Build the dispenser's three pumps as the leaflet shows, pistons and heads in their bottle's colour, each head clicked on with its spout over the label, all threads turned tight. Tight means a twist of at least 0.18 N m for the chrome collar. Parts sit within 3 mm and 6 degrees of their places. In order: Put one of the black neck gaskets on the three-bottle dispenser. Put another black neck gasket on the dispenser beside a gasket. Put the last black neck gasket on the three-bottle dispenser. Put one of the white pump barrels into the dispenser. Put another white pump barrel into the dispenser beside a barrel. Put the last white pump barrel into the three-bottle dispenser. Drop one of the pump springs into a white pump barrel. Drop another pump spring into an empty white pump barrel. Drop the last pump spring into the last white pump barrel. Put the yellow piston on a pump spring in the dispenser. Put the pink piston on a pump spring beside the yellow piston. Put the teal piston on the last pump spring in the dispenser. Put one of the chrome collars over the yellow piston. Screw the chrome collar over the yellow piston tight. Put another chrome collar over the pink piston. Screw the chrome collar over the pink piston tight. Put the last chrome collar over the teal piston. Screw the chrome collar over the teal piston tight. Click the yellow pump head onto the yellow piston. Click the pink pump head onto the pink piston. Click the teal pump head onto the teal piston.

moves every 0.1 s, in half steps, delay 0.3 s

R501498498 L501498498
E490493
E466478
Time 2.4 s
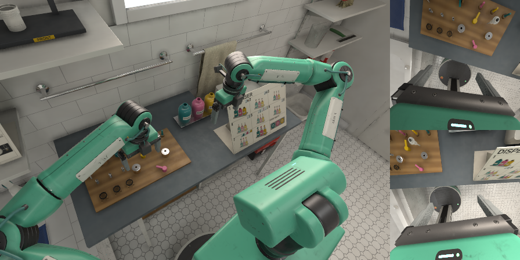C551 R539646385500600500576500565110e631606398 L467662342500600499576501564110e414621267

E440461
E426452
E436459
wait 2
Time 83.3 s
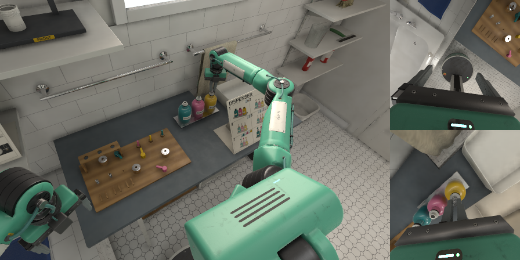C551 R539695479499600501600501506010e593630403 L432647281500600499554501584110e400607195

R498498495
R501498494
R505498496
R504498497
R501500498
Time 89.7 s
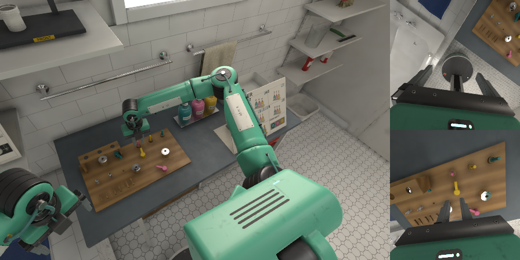C551 R447707387500600500589500545025e535623403 L432647281500600499554501584110e400607195

R426522423500490500500
R431538430502492501500
R449550447501494503500
R474556472499496502500e462532474
R493546492e480528487
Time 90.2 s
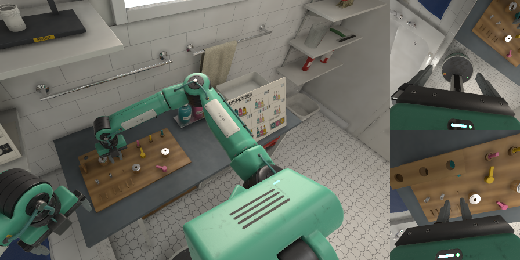C551 R427711366500600499585500553025e511625393 L432647281500600499554501584110e400607195

R501522498e488518493
hold
hold
hold
hold
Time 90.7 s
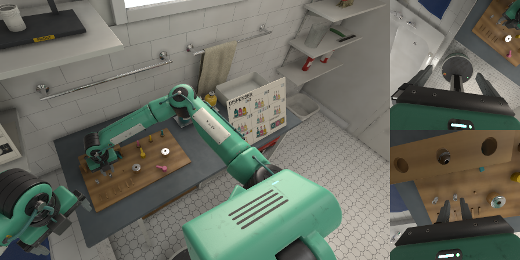C551 R419723358500600499583500556025e501632387 L432647281500600499554501584110e400607195

hold
R504498500
R505498503
R504498502
hold
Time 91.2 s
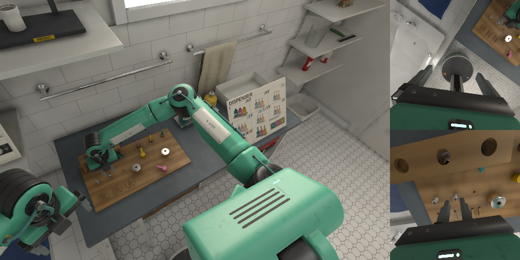C551 R419723358500600499583501556025e501632387 L432647281500600499554501584110e400607195

hold
R503512499
R503524499
R502528501
R502524501
R503514499
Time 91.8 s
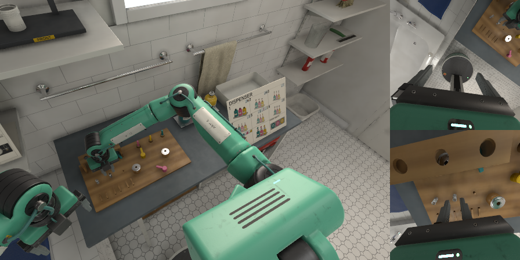C551 R419724358500600499583501556025e502633387 L432647281500600499554501584110e400607195

hold
hold
R501498498502500501475
hold
hold
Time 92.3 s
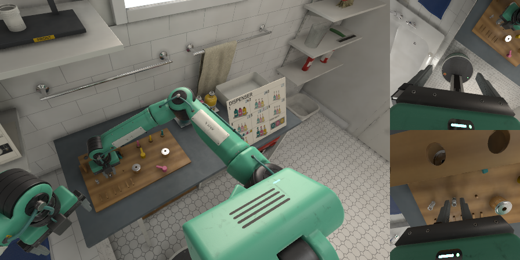C551 R420729359500600499583501556025e501636386 L432647281500600499554501584110e400607195

hold
hold
hold
R504468502
R506440506
R522422522
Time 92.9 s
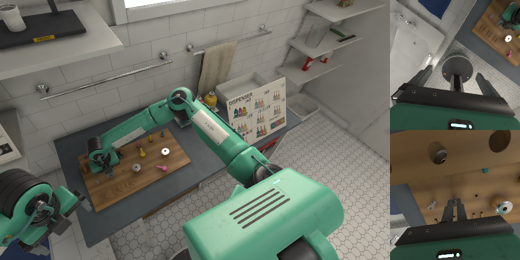C551 R419729358499600500583501556010e501636386 L432647281500600499554501584110e400607195

R541424541498502499500
R558440560498504499500
R570464571500506500500e576474540
R575476576500506500500
R575476576501506498500
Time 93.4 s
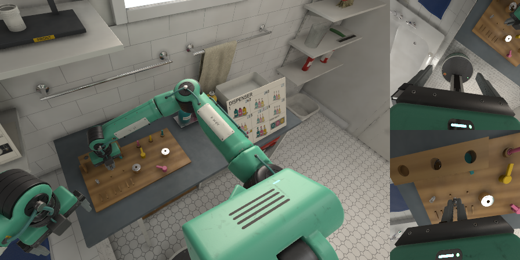C551 R424715363499600500583501555010e508628391 L432647281500600499554500584110e400607195

R574476577501506498500
R575478576500506500500
R574478577500506500500e581492522
R575478576501506498500e575492517
R573476575501506498500e573494513
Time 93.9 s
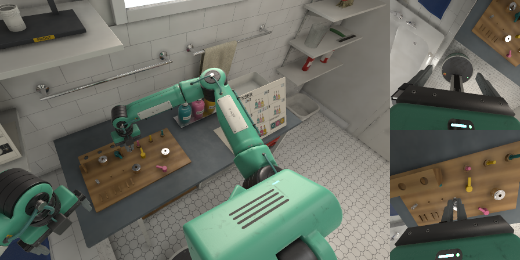C551 R443708383499600500586501551010e530623401 L432647281500600499554501584110e400607195

R573478575
R573478575500504500500
R575478576500506500500
R575476576503506499500
R573476575503506499500e560504499
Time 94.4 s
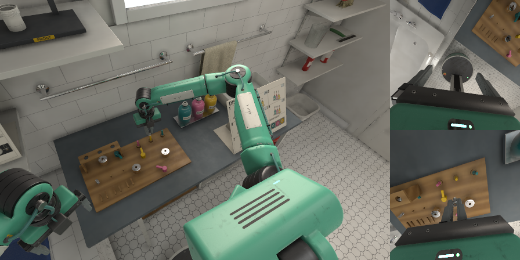C551 R462702405499600500589501546010e553622406 L432647281500600499554501584110e400607195

R572476576500506500500e555500496
R575476576500506500500
R573476575501506498500
R573476575501506498500
R573476575501506498500
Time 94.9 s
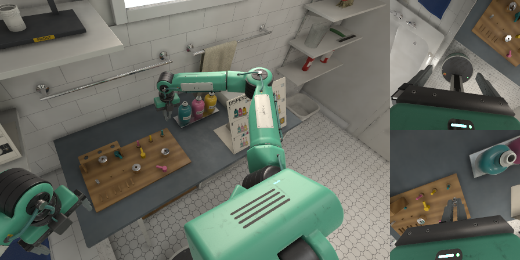C551 R482696426499600500591501541010e572623406 L432647281500600499554501584110e400607195

R573476575502506501500
R573476575502506501500e525502496
R573478575e518498496
R573478575501504498500
R569484570501506498500
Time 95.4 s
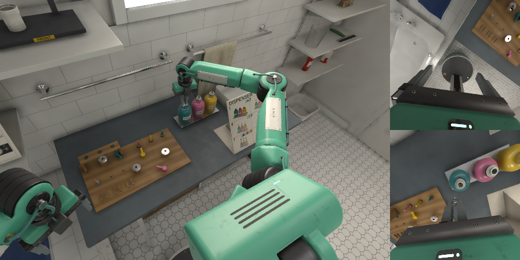C551 R501691447499600500593501536010e585626405 L432647281500600499554501584110e400607195

R548508549
R529530525
R511524509
R503506499502502501500
hold
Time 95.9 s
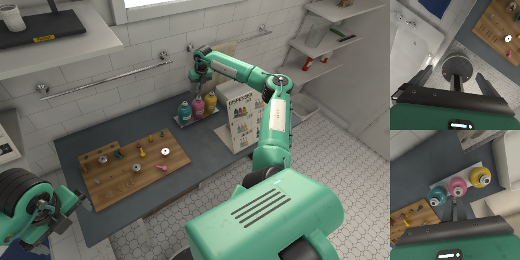C551 R519688466499600500595501533010e590627404 L432647281500600499554501584110e400607195

hold
hold
hold
R497498496
hold
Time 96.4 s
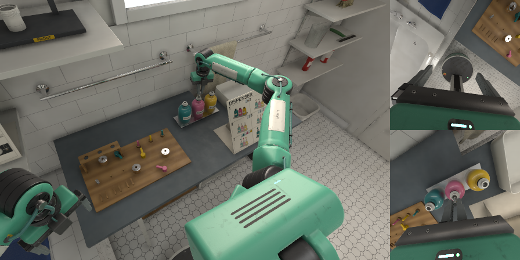C551 R520691467499600501595501532010e590628404 L432647281500600499554501584110e400607195

R498496495
hold
hold
hold
R501502498
R501506498
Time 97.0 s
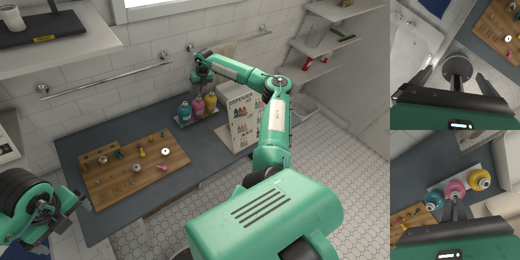C551 R520691467499600501595501532010e590628404 L432647281500600499554501584110e400607195

R501508498
R501510498
R501506498
R499502497
R498502495
R499504493
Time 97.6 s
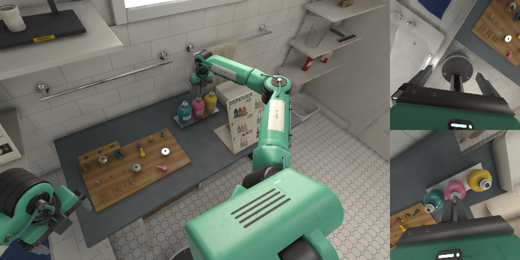C551 R520694467499600501595501532010e590629404 L432647281500600499554501584110e400607195

R501506494
R505506496
R502508496
R500508496
R499506497
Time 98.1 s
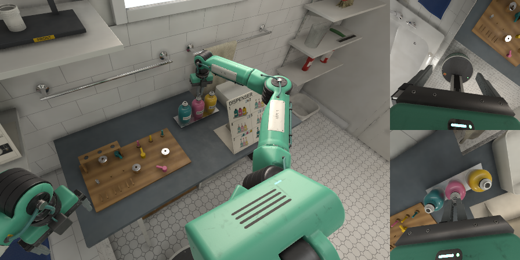C551 R520694467499600502595501532010e590629404 L432647281500600499554501584110e400607195

R500510496
hold
hold
hold
R501490498
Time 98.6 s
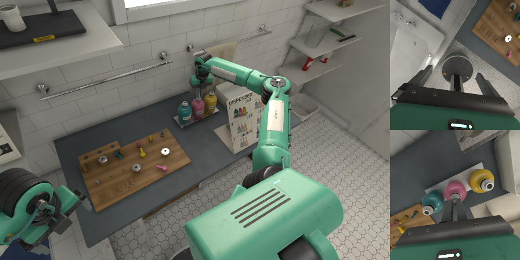C551 R520697467499600501595501532010e589629404 L432647281500600499554501584110e400607195

R501480498
R499482497
hold
R498496499
hold
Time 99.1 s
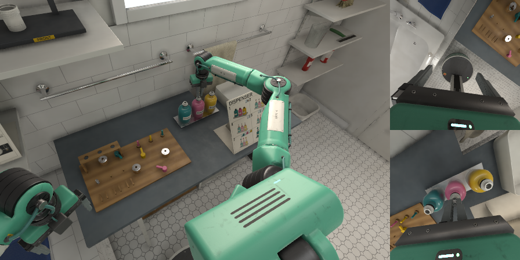C551 R520695467499600501595501532010e590629404 L432647281500600499554501584110e400607195

R499498497
R499500493
R501500494
R505498496
R502498496
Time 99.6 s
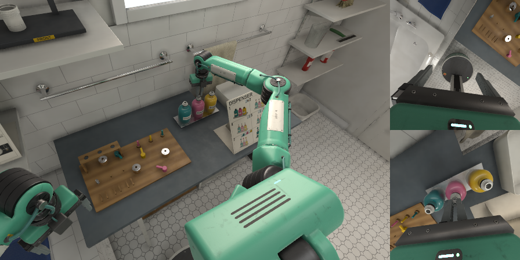C551 R519695467499600501595501532010e589629404 L432647281500600499554501584110e400607195

R499500497
R499506497
R499512497
R499508497
hold
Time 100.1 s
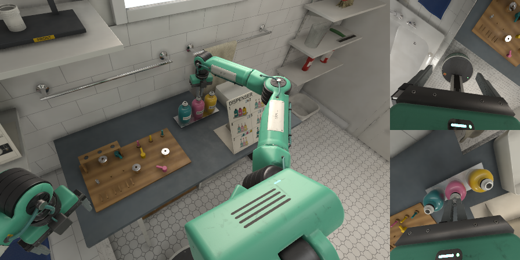C551 R520696467499600501595501532010e590629404 L432647281500600499554501584110e400607195

hold
R499490497
R499480497
R500482496
hold
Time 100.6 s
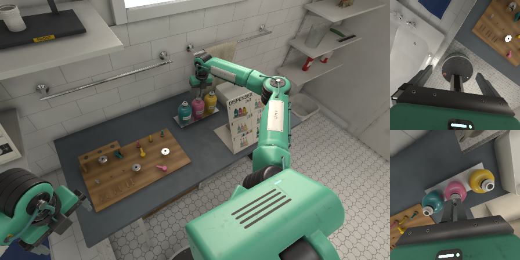C551 R520697467499600501595500532010e589630404 L432647281500600499554501584110e400607195

hold
R498498499
R497498496
R499498493
R501498494
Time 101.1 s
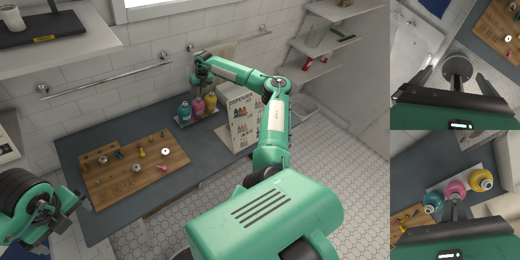C551 R519695467499600501595501532010e590629404 L432647281500600499554501584110e400607195

R503500495
hold
R499500497
R497506496
R499512497e490492501
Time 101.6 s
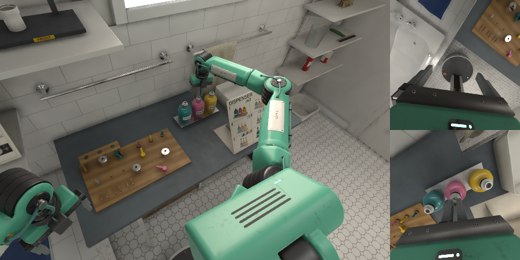C551 R520695466499600501595501532010e590629404 L432647281500600499554501584110e400607195

R500508496e492496502
Re495500502
hold
hold
R501496498500500500500
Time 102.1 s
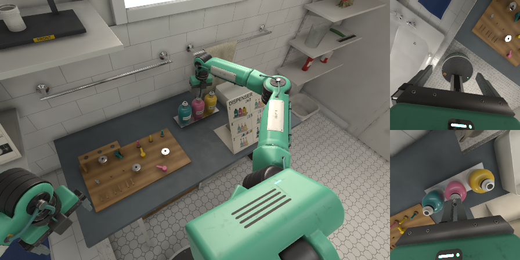C551 R520697467499600501595500532010e589629404 L432647281500600499554501584110e400607195

hold
hold
R500498496
R500498496500500500512
hold
hold
